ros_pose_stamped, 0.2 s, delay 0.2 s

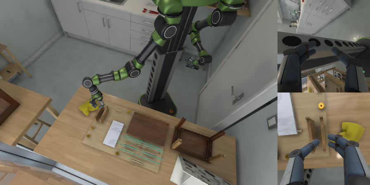R 173 -757 970, 20 -17 -97, -64 -77 0, 22, tips 0 -20 145, 12 19 147, -12 19 147. L -14 187 1022, -84 -21 -50, 43 33 -84, 41, tips 0 30 146, 12 -29 146, -12 -29 147. Base. Camera 787 -696 2038, -50 24 -83, 34 94 6
right_pose: {position: {x: 0.1728, y: -0.7571, z: 0.9699}, orientation: {x: 0.932, y: -0.337, z: 0.123, w: 0.045}}
right_gripper: {position: 0.0216}
right_thumb: {thumb_x: 0.0000, thumb_y: -0.0197, thumb_z: 0.1455}
right_index: {index_x: 0.0115, index_y: 0.0191, index_z: 0.1467}
right_middle: {middle_x: -0.0115, middle_y: 0.0189, middle_z: 0.1469}
left_pose: {position: {x: -0.0139, y: 0.1872, z: 1.0221}, orientation: {x: -0.457, y: -0.737, z: 0.356, w: 0.348}}
left_gripper: {position: 0.0414}
left_thumb: {thumb_x: 0.0000, thumb_y: 0.0299, thumb_z: 0.1457}
left_index: {index_x: 0.0115, index_y: -0.0285, index_z: 0.1462}
left_middle: {middle_x: -0.0115, middle_y: -0.0287, middle_z: 0.1466}
base: {forward: 0.0000, left: 0.0000, turn_left: 0.000}

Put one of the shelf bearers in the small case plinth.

right_pose: {position: {x: 0.1720, y: -0.7582, z: 0.9593}, orientation: {x: 0.933, y: -0.336, z: 0.124, w: 0.043}}
right_gripper: {position: 0.0217}
right_thumb: {thumb_x: 0.0000, thumb_y: -0.0204, thumb_z: 0.1455}
right_index: {index_x: 0.0115, index_y: 0.0195, index_z: 0.1471}
right_middle: {middle_x: -0.0115, middle_y: 0.0197, middle_z: 0.1470}
left_pose: {position: {x: -0.0131, y: 0.1872, z: 1.0222}, orientation: {x: -0.457, y: -0.737, z: 0.356, w: 0.349}}
left_gripper: {position: 0.0409}
left_thumb: {thumb_x: 0.0000, thumb_y: 0.0297, thumb_z: 0.1457}
left_index: {index_x: 0.0115, index_y: -0.0286, index_z: 0.1461}
left_middle: {middle_x: -0.0115, middle_y: -0.0284, middle_z: 0.1465}
